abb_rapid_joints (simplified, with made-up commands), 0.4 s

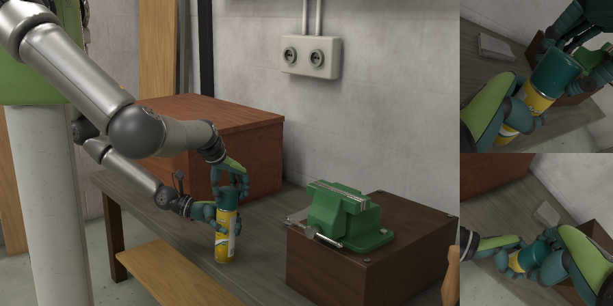R joints 49 30 -88 97 32 -49 38, 466 -19 197, -5 -5 -100, 74 67 -7, 49, tips 15 22 124, 21 87 127, 3 85 126, -12 83 122, -28 85 109. L joints -2 -1 -28 62 16 15 63, 480 -40 110, 44 -84 -33, -89 -46 0, 23, tips 16 -26 122, 20 -64 124, 5 -63 124, -13 -72 121, -27 -77 109. Camera 380 -1148 693, 8 95 -31, 100 -9 -1
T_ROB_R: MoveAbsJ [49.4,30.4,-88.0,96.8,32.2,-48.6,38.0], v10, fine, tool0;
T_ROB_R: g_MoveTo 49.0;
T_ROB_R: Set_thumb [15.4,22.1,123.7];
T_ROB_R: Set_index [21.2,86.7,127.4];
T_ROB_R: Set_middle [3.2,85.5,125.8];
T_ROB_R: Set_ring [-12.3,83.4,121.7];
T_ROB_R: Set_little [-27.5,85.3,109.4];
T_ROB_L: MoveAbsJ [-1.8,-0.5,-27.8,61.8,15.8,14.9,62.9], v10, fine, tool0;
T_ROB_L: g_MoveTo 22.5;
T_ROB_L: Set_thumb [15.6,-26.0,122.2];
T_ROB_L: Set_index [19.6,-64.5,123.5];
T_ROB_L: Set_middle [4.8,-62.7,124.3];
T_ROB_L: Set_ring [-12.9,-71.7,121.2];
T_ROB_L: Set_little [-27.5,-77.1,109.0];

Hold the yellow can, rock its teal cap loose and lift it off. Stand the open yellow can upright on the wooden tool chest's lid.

T_ROB_R: MoveAbsJ [46.5,33.7,-86.6,100.1,25.1,-43.6,40.9], v40, fine, tool0;
T_ROB_R: g_MoveTo 34.0;
T_ROB_R: Set_thumb [15.5,56.5,111.5];
T_ROB_R: Set_index [20.4,74.9,127.3];
T_ROB_R: Set_middle [5.1,61.5,119.8];
T_ROB_R: Set_ring [-12.3,83.3,121.6];
T_ROB_L: MoveAbsJ [-1.8,-0.5,-27.8,61.9,15.9,14.7,63.0], v10, fine, tool0;
T_ROB_L: g_MoveTo 7.5;
T_ROB_L: Set_thumb [18.7,-60.1,109.6];
T_ROB_L: Set_index [19.7,-44.3,117.3];
T_ROB_L: Set_middle [4.1,-54.8,120.6];
T_ROB_L: Set_ring [-11.9,-66.7,120.2];
T_ROB_L: Set_little [-26.7,-71.6,108.9];
